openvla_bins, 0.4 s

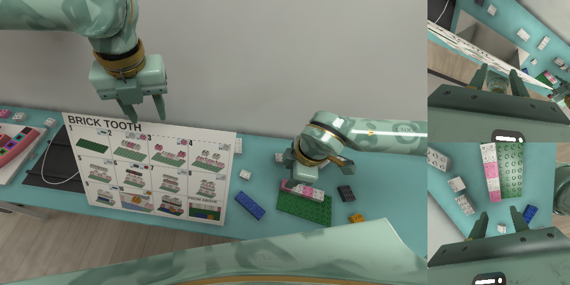R 216 93 556, -1 53 85, -23 82 -52, 48. L -138 -58 412, 0 53 85, 99 -13 8, 48. Base. Head -9 57. Camera 622, 0 -54 -84

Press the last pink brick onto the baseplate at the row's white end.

97 94 66 128 100 83 112 95 195 134 129 128 128 112 128 128 128 128 128
